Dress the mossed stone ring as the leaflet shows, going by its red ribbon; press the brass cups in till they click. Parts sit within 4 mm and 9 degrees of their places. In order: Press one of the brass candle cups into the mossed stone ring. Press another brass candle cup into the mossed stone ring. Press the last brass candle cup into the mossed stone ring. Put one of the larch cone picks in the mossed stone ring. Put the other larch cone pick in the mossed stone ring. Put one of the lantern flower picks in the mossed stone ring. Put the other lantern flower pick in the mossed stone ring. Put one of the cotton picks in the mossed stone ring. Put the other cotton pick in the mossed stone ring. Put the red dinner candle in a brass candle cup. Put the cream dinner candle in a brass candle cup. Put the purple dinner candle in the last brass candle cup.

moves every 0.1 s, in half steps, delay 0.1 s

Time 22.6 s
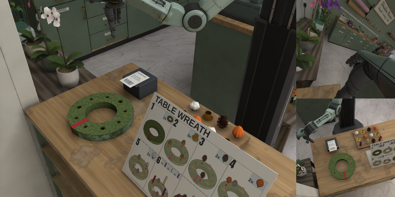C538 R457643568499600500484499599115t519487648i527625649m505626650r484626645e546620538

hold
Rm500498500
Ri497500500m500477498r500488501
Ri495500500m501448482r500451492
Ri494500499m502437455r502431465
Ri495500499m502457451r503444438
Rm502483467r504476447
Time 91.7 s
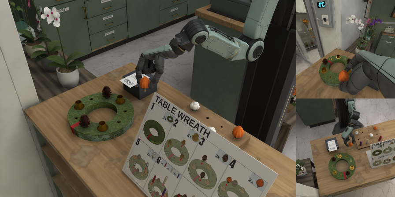C538 R491657479467584457421500561021t519528649i520581650m508554575r486552567e602649527

R407504534500506500500
R407508534500506500500
R408512536
R410518535500506503500
R411522533500506503500
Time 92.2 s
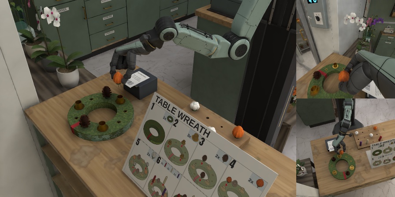C538 R465660489466584459423501564021t519528649i520581650m508554575r486552567e585644524

R411528533501506502500
R413536532
R423546529501504502500
R435554524500506503500
R451556516
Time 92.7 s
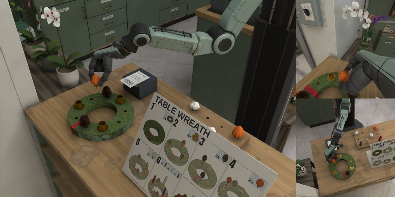C538 R442670498464585460426500567021t519528649i520581650m508554575r486552567e570637524

R470554511
R485548504500502500500
R494536499
R502522499
hold
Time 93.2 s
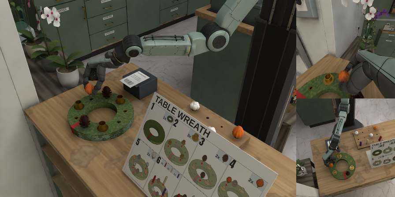C538 R438681500464584461427500568021t519528649i520581650m508554575r486552567e567635525

hold
hold
R499504498498500501500
R500508500497500500500
R501512502
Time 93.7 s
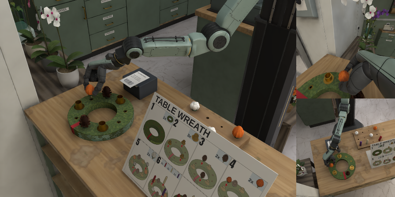C538 R438682499463584460427501568021t519528649i520581650m508554575r486552567e567636525

R500512500
R500512500
R500512500
R500516500t502512498
R500516500
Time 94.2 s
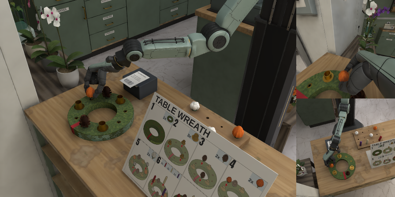C538 R438686499464584460427501568021t519528649i520581650m508554575r486552567e567635525

R500512500
R500510500
R502506499
hold
hold
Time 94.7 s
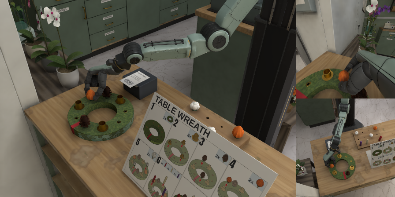C538 R438688499463584460427501568021t520528649i520581650m508554575r486552567e567635525

Rt501509498i501491498
R500498500t500503500i500497500
Rt500499500i500501500
hold
Rt500499500
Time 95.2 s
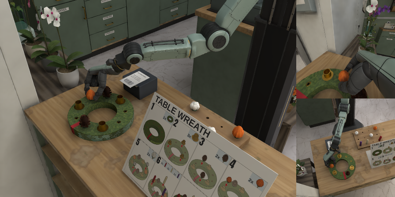C538 R438688499464584460427501568023t520526649i520583650m508554575r486552567e567635525

R501498502t500499500i500501500
R500496500t500497500i499503500
R500492500t500494500i499508500m500499504r500499504
R500482500t500494500i500508500m500498508r500498506
R503472500t500497500m500498509r500499506
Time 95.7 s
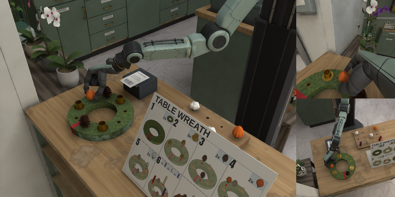C538 R438686499463584460427501568032t519521649i519590650m508553580r487550571e567635525

R512460496m499500507r500499507
R525450490498498501500m499500506r500499506
R546446481r500499505
R568450473498498501500
R583456466498496501500
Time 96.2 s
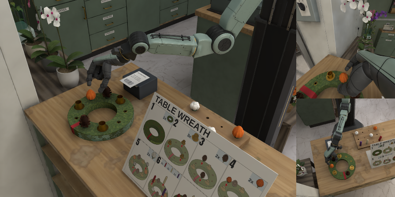C538 R448673496463583459426501568033t519520649i520592650m508552589r487549579e576640525

R592464464
R596472463498496501500
R597478460497494500500
R597482460497494500500
R598484462
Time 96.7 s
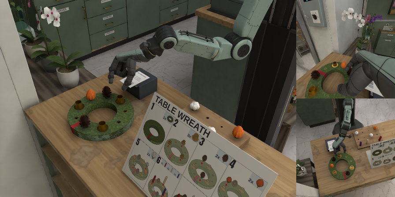C538 R474665485463582456424500565033t519520649i520592650m508552589r487549580e595647526

R599486461498496501500
R599488461498494501500
R599492461497494500500
R599494461497494500500
R599494461497494500500
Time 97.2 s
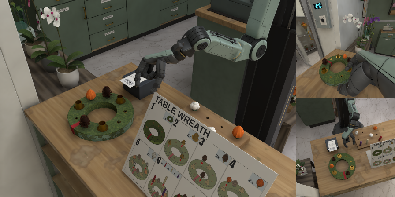C538 R502661474463581454422500562033t519520649i520592650m508552589r487549580e612651532

R599496461497496500500
R599498461497496500500
R599498461497494500500
R601500459498494501500
R599502461498494501500
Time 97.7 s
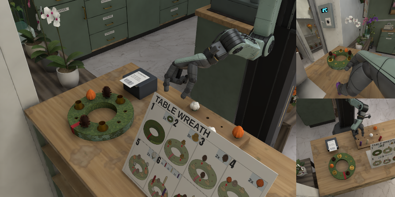C538 R529660463463579451420500559033t519520649i520592650m508552589r487549580e622651541

R599504461497494500500
R599504461
R597506460499494498500
R595508459497494500500
R597512460497494500500
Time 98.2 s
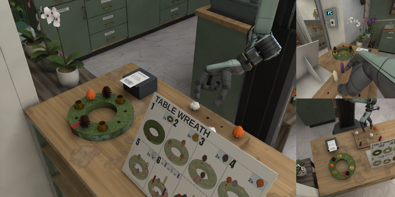C538 R557661453464578448418499557033t519520649i520592650m508552589r487549580e622651546

R597514460
R589518464499494498500
R577520468
R558526476499496498500
R540528483
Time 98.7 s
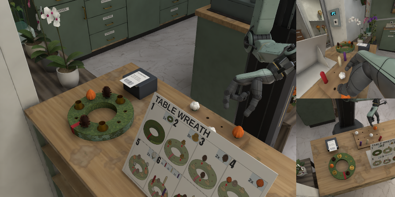C538 R579666444465577446416499554033t519520649i520592650m508552589r487549580e619651543

R521518491
hold
R502500499
hold
R500502500
R500518500
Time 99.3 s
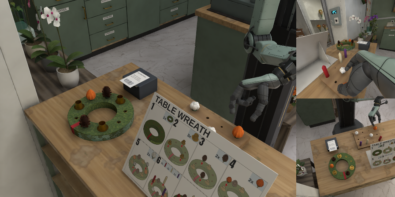C538 R582668443466577446415500553033t519520649i520592650m508552589r487549580e619651542

R500536500
R500552500
R500562500
R501562502
R501554502
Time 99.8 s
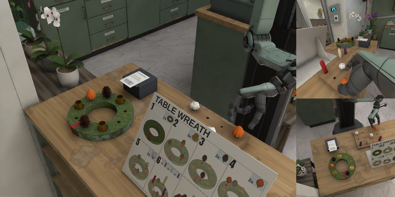C538 R581681443466577446415500553033t519520649i520592650m508552589r487549580e619651545

R500542500
R500530500
R500516503
hold
R500500500
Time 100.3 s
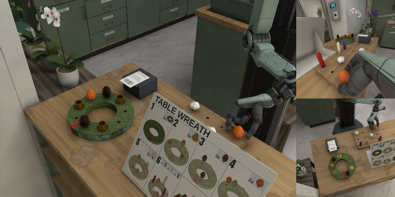C538 R581690443466577446415500553033t519520649i520592650m508552589r487549580e619651546

hold
Rt500502500i500497500
Rt500506500i500494500
Ri500494500
Rt500505500i500494500
Rt500505500i500493500
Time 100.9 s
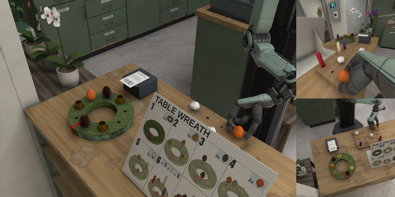C538 R582690443466577446415500553025t519525649i520587650m508552589r487549580e619651546

Rt500505500i500493500
Rt500501500i500496500
Rt500504499i500494499
Rt500508498i501491498m500500497r500500497
Rt501511498i502488497m501500496r500500496
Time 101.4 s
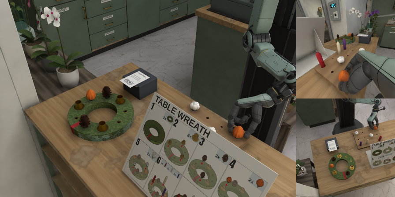C538 R581690443466577446415500553020t519528649i520582651m508552588r487549579e619651546

Rt501511498m500500496
R500486500t501512498i502488497m500500496r500500497
R500468500m500500496r500500497
R496452501m500500496r500500497
R488438502m500500496r500501497
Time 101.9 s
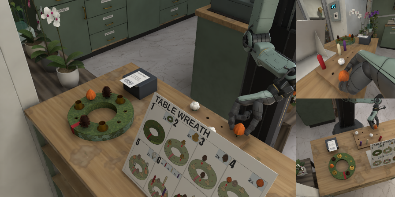C538 R581683443466577446415500553020t519528649i521581650m508552581r487549573e619651545

R470430504
R448428509498504501500m500501497r500501497
R428434512
R415444515501506502500m500501498r500501497
R407456516501506502500
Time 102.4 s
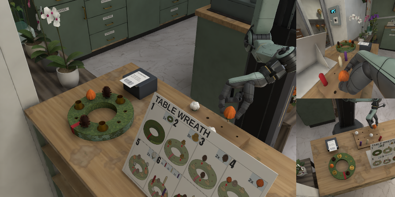C538 R565665446465577447417501555020t519528649i521581650m508553577r487550569e620651543

R403466517500506503500
R399474518500506503500
R399480518500506503500
R399486518500508503500
R396490518
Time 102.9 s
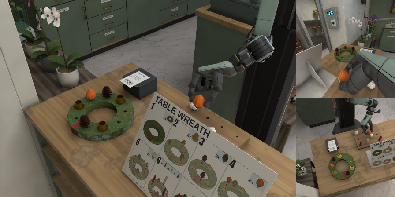C538 R538658451463577448419500559020t519528649i521581650m508553576r487551568e619651536

R396496518500506500500
R397500519500508500500
R396504518500508503500
R396508518500506503500t502512498r500501500
R397514519501506502500
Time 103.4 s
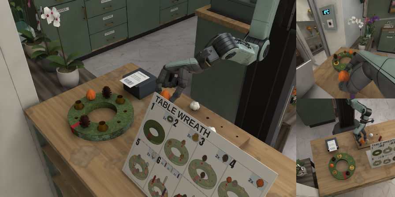C538 R508658456460577450422501563020t519528649i521581650m508553576r487551568e610650527

R399520518501508502500
R400528517
R403534517500506500500
R409544517500506500500
R419554514500506503500
